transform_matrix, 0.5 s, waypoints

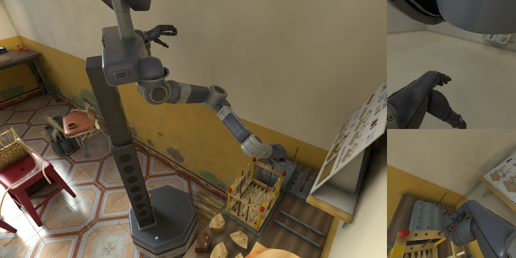R 541 -426 224, 23 6 -97, 97 6 23, 4, tips 15 30 124, 16 58 125, 6 41 90, -10 41 66, -21 39 59. L 280 317 601, 89 -2 -45, -35 58 -73, 96, tips 15 12 123, 21 -106 124, 4 -106 125, -13 -107 122, -28 -104 102. Base. Camera -6 -992 980, 23 76 -62, 95 -32 -5
right matrix: -0.075 0.970 0.231 0.541 0.996 0.063 0.058 -0.426 0.041 0.235 -0.971 0.224; gripper: 0.004; thumb: 0.015 0.030 0.124; index: 0.016 0.058 0.125; middle: 0.006 0.041 0.090; ring: -0.010 0.041 0.066; little: -0.021 0.039 0.059
left matrix: -0.277 -0.351 0.895 0.280 -0.811 0.584 -0.022 0.317 -0.515 -0.732 -0.446 0.601; gripper: 0.096; thumb: 0.015 0.012 0.123; index: 0.021 -0.106 0.124; middle: 0.004 -0.106 0.125; ring: -0.013 -0.107 0.122; little: -0.028 -0.104 0.102
base: 0.000 0.000 0.000

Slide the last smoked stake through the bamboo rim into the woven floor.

right matrix: 0.005 0.972 0.233 0.582 0.999 -0.014 0.040 -0.413 0.042 0.233 -0.972 0.224; gripper: 0.005; index: 0.015 0.058 0.125; middle: 0.006 0.041 0.099; ring: -0.010 0.040 0.066
left matrix: -0.276 -0.351 0.895 0.280 -0.812 0.584 -0.022 0.317 -0.515 -0.732 -0.446 0.601
